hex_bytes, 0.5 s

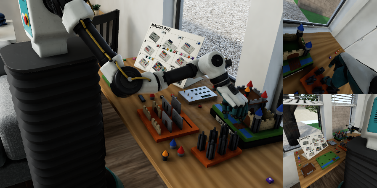R 337 573 816, 0 100 -2, 74 -2 -67, 21, tips 15 22 124, 15 72 125, 6 43 74, -10 40 66, -21 39 60. Base. Camera 728, 0 50 87, 100 0 0

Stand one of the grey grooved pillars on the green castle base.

8DC69F8438157DFC25C8F800800800800800800800800800800800800800800800800800800
